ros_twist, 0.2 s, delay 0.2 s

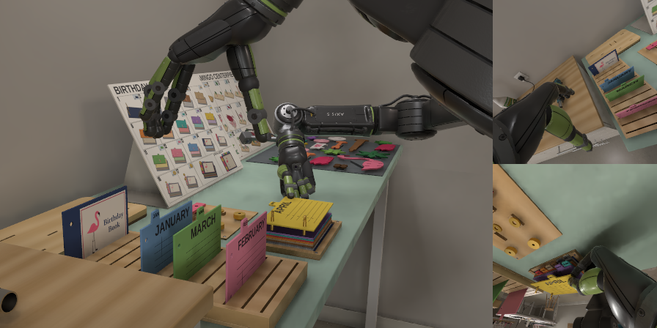R 454 -224 27, -25 96 -15, -13 -18 -97, 0, tips 15 40 124, 17 52 126, 7 45 62, -10 43 56, -22 42 51. L 457 239 240, 0 0 -100, -100 0 0, 96, tips 15 12 123, 21 -106 124, 4 -106 125, -13 -107 122, -28 -104 102. Base. Camera 261 763 331, 27 -93 -23, -96 -29 2

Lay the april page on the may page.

right_twist: {linear: {x: -0.001, y: -0.001, z: 0.002}, angular: {x: -0.09, y: 0.02, z: 0.00}}
right_gripper: {position: 0.000}
right_thumb: {thumb_x: 0.000, thumb_y: 0.000, thumb_z: 0.000}
right_index: {index_x: 0.000, index_y: 0.000, index_z: 0.000}
right_middle: {middle_x: 0.000, middle_y: 0.000, middle_z: 0.000}
right_ring: {ring_x: 0.000, ring_y: 0.000, ring_z: 0.000}
right_little: {little_x: 0.000, little_y: 0.000, little_z: 0.000}
left_twist: {linear: {x: 0.000, y: 0.000, z: 0.000}, angular: {x: 0.00, y: 0.00, z: 0.00}}
left_gripper: {position: 0.096}
left_thumb: {thumb_x: 0.000, thumb_y: 0.000, thumb_z: 0.000}
left_index: {index_x: 0.000, index_y: 0.000, index_z: 0.000}
left_middle: {middle_x: 0.000, middle_y: 0.000, middle_z: 0.000}
left_ring: {ring_x: 0.000, ring_y: 0.000, ring_z: 0.000}
left_little: {little_x: 0.000, little_y: 0.000, little_z: 0.000}
cmd_vel: {linear: {x: 0.000, y: 0.000}, angular: {z: 0.00}}
